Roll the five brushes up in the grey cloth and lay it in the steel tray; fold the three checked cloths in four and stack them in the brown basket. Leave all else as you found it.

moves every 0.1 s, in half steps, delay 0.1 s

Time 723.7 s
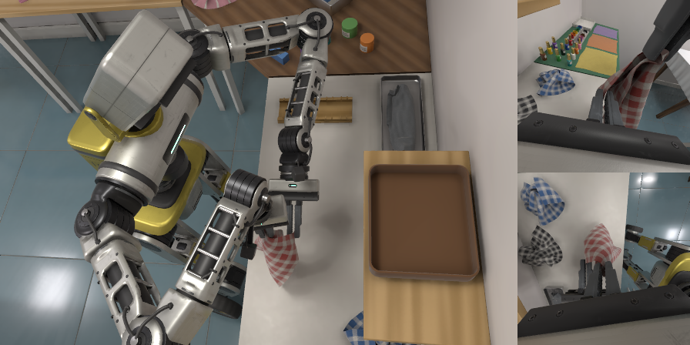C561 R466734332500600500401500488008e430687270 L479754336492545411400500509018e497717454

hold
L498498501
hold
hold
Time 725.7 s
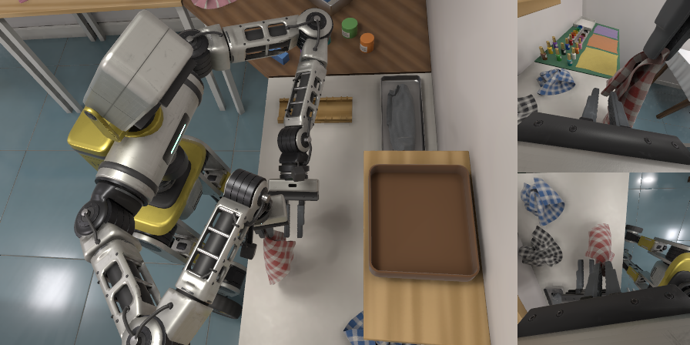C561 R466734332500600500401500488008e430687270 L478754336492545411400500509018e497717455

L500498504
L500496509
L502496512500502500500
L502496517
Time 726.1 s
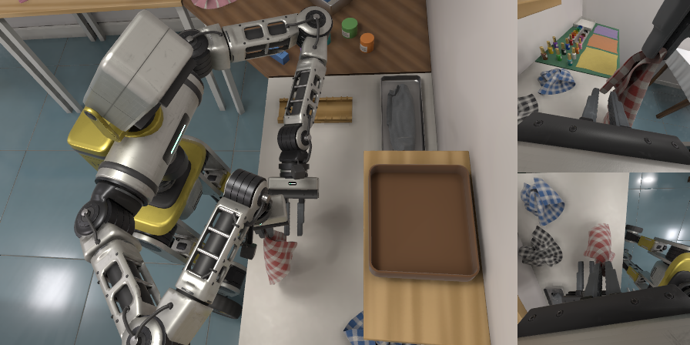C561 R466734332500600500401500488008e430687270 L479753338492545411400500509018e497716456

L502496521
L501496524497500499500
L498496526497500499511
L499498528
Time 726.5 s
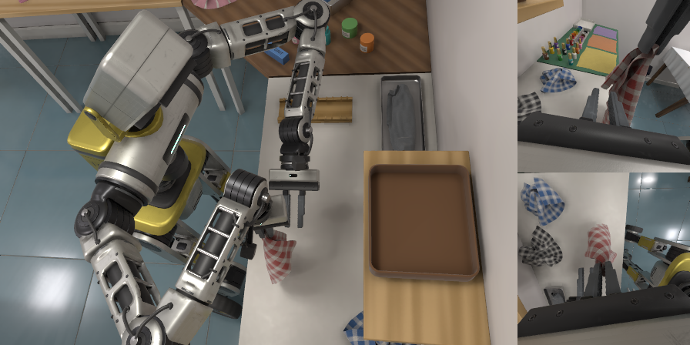C561 R466734332500600500401500488008e430687270 L479752342492544411400500509018e496714460

L497498529500502500523
L494498528
L494498528500500500509
L497500524
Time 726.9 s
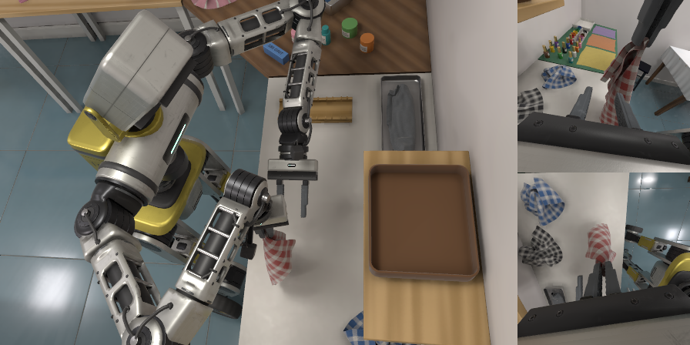C561 R466734332500600500401500488008e430687270 L478752348491544411401500510051e494712466

L497500520
L496500514e496486509
L497500508e498488505
L499500503e499496503
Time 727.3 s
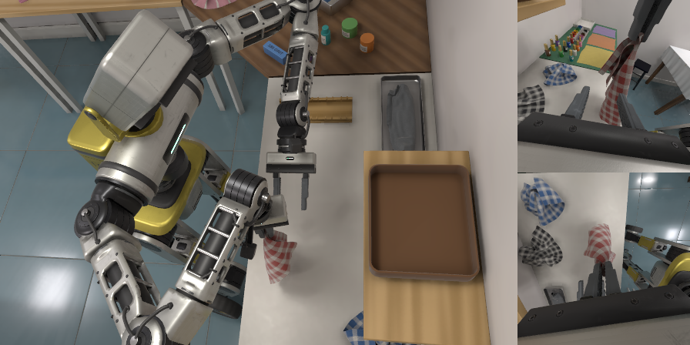C561 R466734332500600500401500488008e430687270 L477751352491544411400500510050e492710471

hold
L500500500
hold
hold
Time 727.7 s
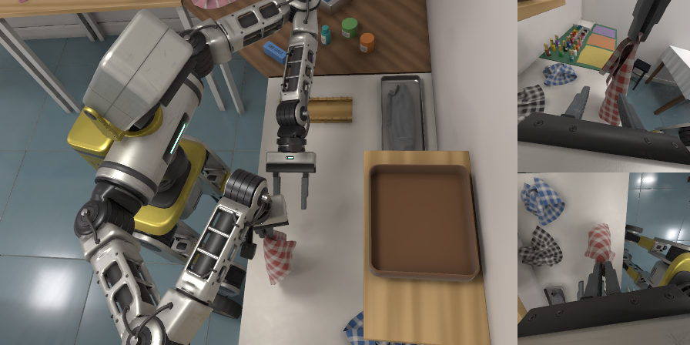C561 R466734332500600500401500488008e430687270 L477752352491544411400500510050e492710471

hold
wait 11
L500502496
L500502491500500500497
L501502484
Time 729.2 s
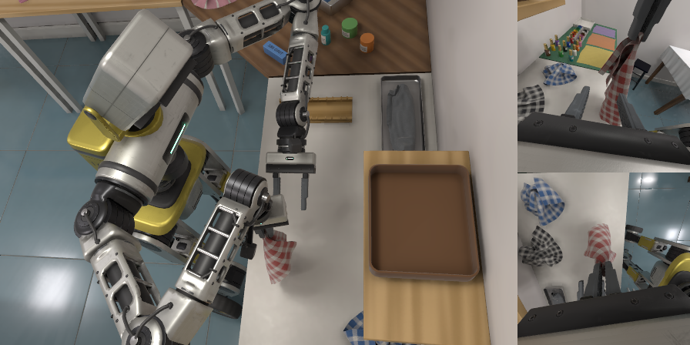C561 R466734332500600500401500488008e430687270 L477752352491544411400500510050e492710471

L500502479500500500495
L501504472
L502506465500500500497
L501506463
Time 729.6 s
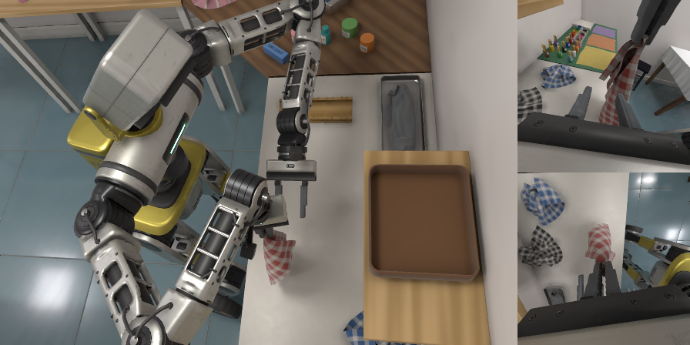C561 R466734332500600500401500488008e430687270 L477753347491544411400500510041e494713466

L502508465
L501506468
L499506473
L500508478
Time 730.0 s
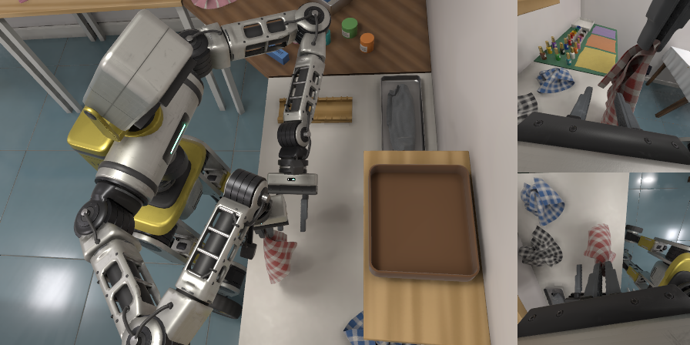C561 R466734332500600500401500488008e430687270 L478754339491544411401500510041e496716458

L498508479
L497508481
L498508483
L500508482
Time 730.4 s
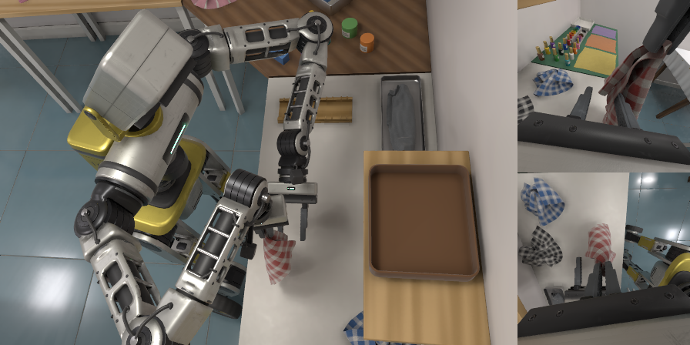C561 R466734332500600500401500488008e430687270 L477756334491544411401500510041e497720453

L498508483
L497508486
L499506489
L501504493
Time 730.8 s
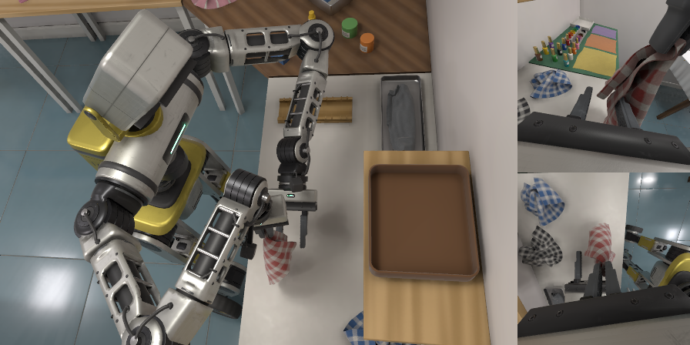C561 R466734332500600500401500488008e430687270 L477758331491544411400500510041e498722450

L500502496
hold
hold
L500500500
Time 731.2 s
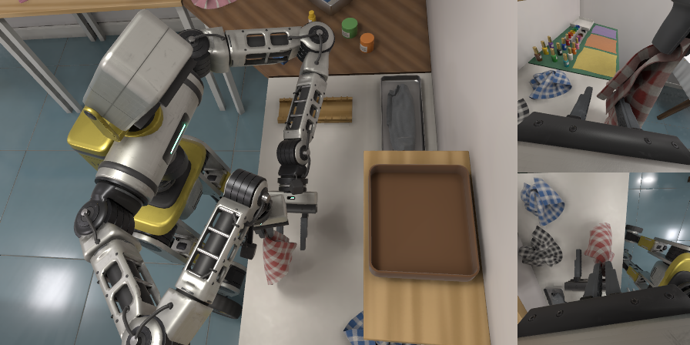C561 R466734332500600500401500488008e430687270 L477758330491544411401500510041e498723449

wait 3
L497502499500500500492
hold
L497502499500500500485
L496502500
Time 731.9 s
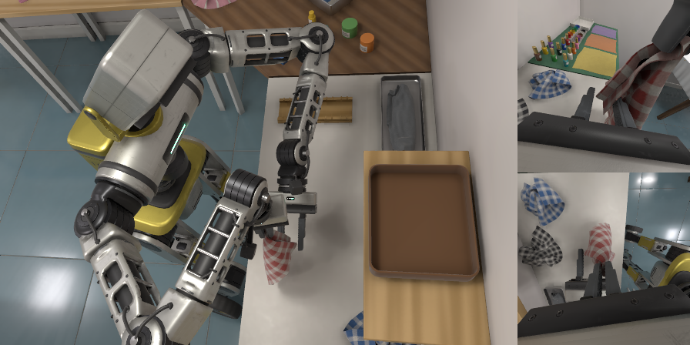C561 R466734332500600500401500488008e430687270 L476758330491544411400500510024e497723449

L496502500500500500490
L496502502500500500490
hold
L498500501
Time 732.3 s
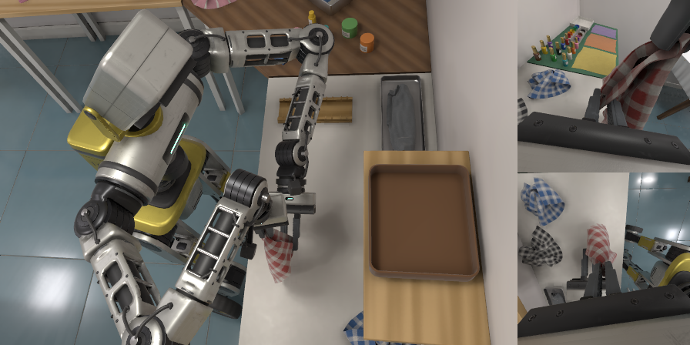C561 R466734332500600500401500488008e430687270 L476759330491544411401500510014e497724449

L497500499
hold
L500500500500500500503
hold
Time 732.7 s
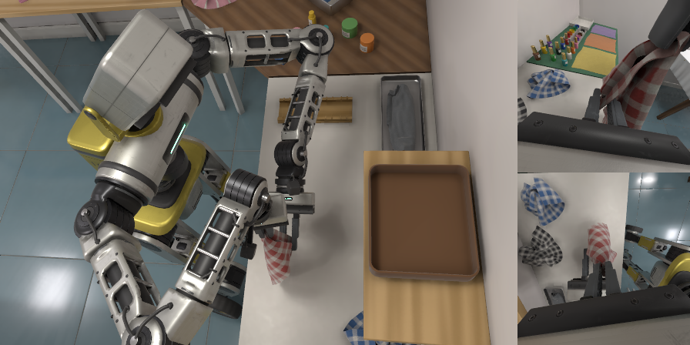C561 R466734332500600500401500488008e430687270 L475759330491544411400500510017e497725449

L500500500500500500497
hold
hold
hold
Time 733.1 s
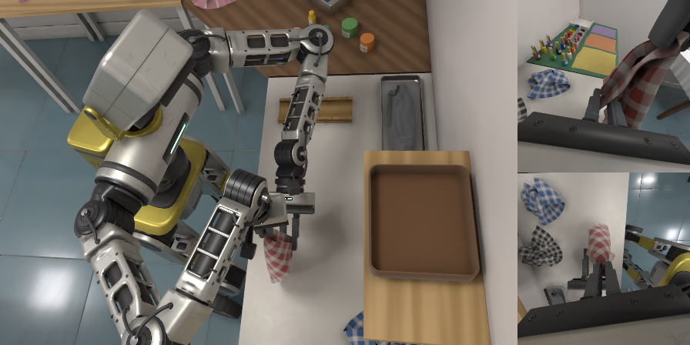C561 R466734332500600500401500488008e430687270 L475759330491544411400500510014e497725449

L500500500500500500493
L500500500500500500493
L500500500500500500495
hold
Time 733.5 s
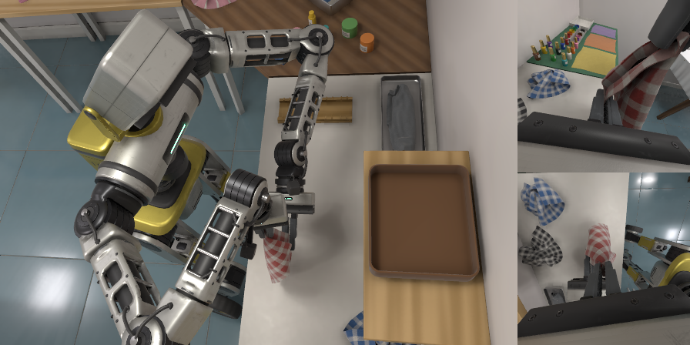C561 R466734332500600500401500488008e430687270 L475759330491544411401500510004e497725449

hold
hold
hold
hold
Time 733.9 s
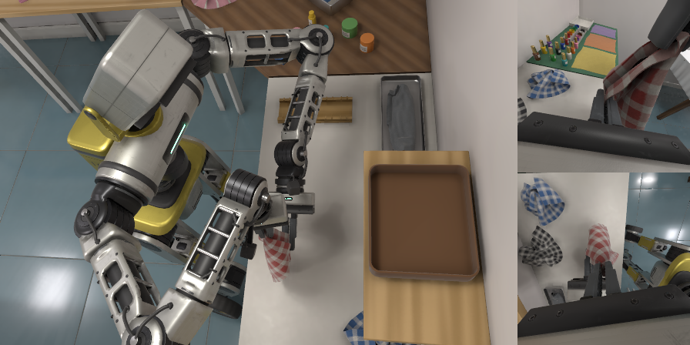C561 R466734332500600500401500488008e430687270 L475759330491544411401500510003e497725449

hold
hold
hold
hold
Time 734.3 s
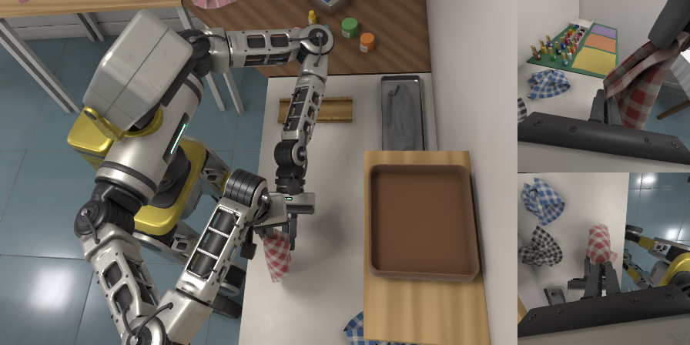C561 R466734332500600500401500488008e430687270 L475759330491544411401500510003e497725449

hold
hold
hold
L502500499
L502500499500500500510
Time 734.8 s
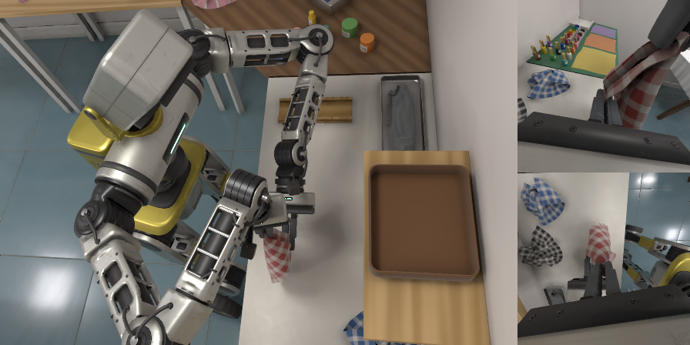C561 R466734332500600500401500488008e430687270 L475759330491544411401500510003e497725449

L502500499500500500506
L504500500500500500503
L506500499
L506500499500500500509
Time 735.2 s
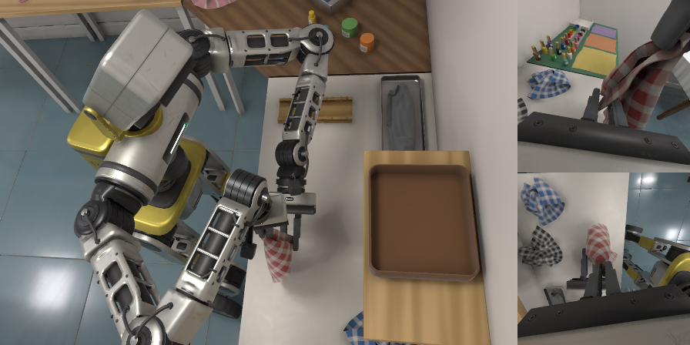C561 R466734332500600500401500488008e430687270 L476759330491544411400500510016e497724449

L506498499
L506498499500500500507
L506500499
L504500500
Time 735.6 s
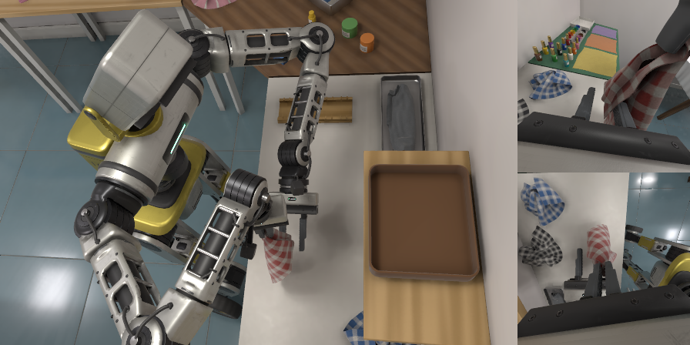C561 R466734332500600500401500488008e430687270 L477758330491544411400500510032e498723449

hold
L502500499
L502500499
hold
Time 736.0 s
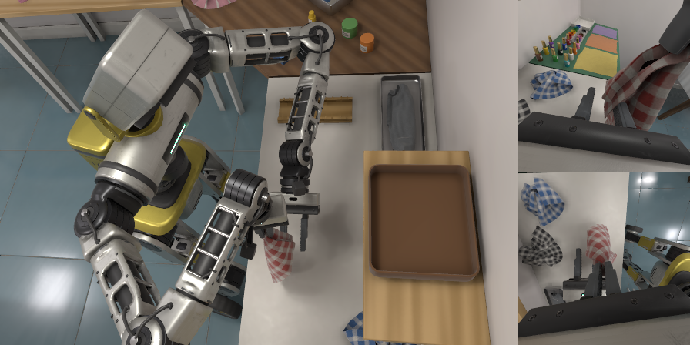C561 R466734332500600500401500488008e430687270 L478758330491544411400500510032e498722448

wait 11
L501500497
L500500496
L501500493500500500497
L501500493
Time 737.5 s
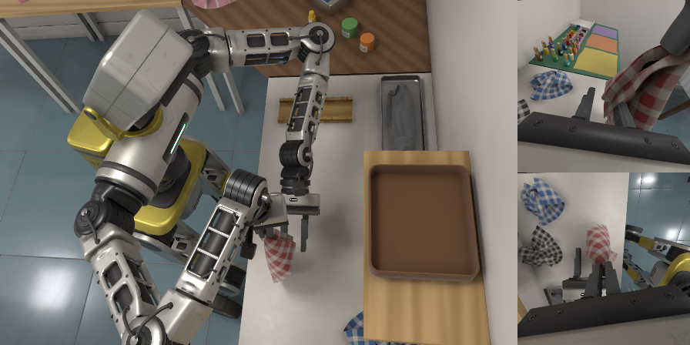C561 R466734332500600500401500488008e430687270 L478758329491544411401500510032e498722448

L500500491500500500496
L500500491
L501500493
L502500495
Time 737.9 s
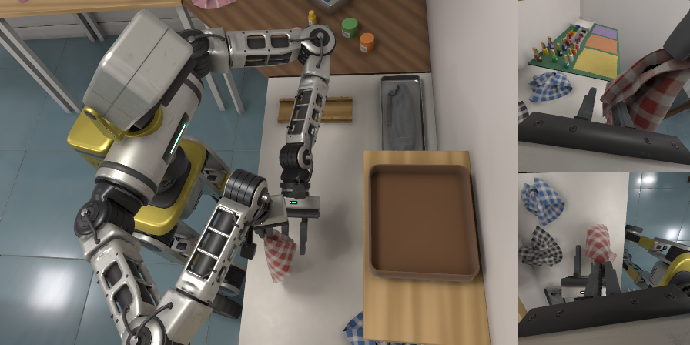C561 R466734332500600500401500488008e430687270 L478758327491544411401500510028e498722446

hold
hold
hold
hold
L500500500500500500472
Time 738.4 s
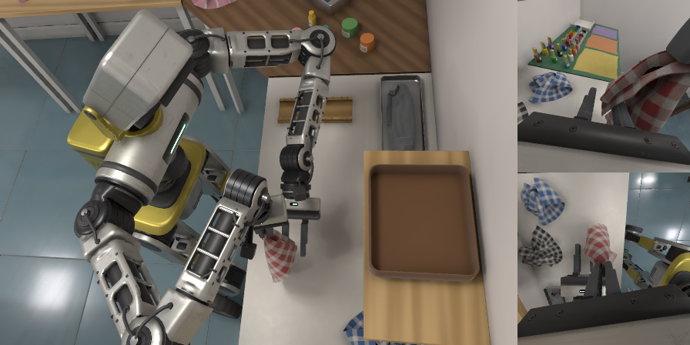C561 R466734332500600500401500488008e430687270 L478758327491544411401500510028e498722445

hold
hold
L500500500
hold
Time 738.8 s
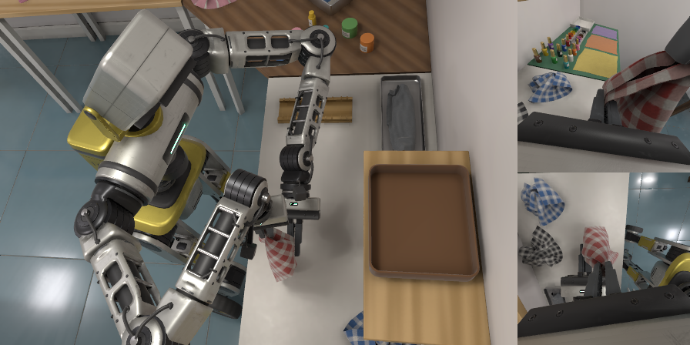C561 R466734332500600500401500488008e430687270 L478758327491544411401500510003e498722445

hold
hold
hold
hold
